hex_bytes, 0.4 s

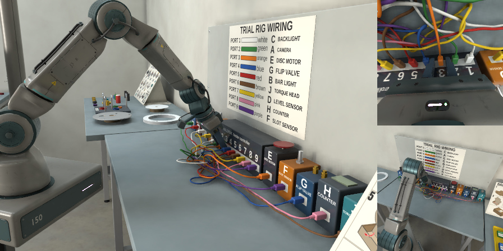R 117 342 1111, 47 87 16, -31 -1 95, 27. Base. Camera 1237, 0 24 97, 100 0 0

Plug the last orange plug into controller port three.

8A674D5D481D7FE82EC187FB800800
